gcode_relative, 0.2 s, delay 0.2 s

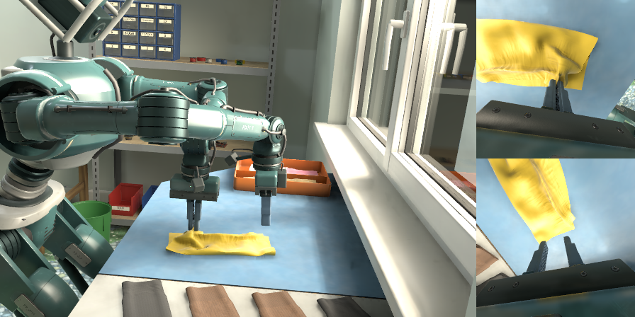R 533 -94 816, 6 1 -100, 3 100 1, 33. L 362 -77 773, 1 0 -100, -100 1 -1, 3. Base. Camera 511 -1102 1242, -5 96 -28, 100 7 6

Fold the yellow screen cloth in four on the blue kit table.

T1 G91 G1 X-8.3 Y4.0 Z-8.0 A-0.2 B1.9 C2.2 S26.9
T2 G91 G1 X-5.9 Y4.0 Z-4.7 A0.0 B0.0 C2.0 S5.8
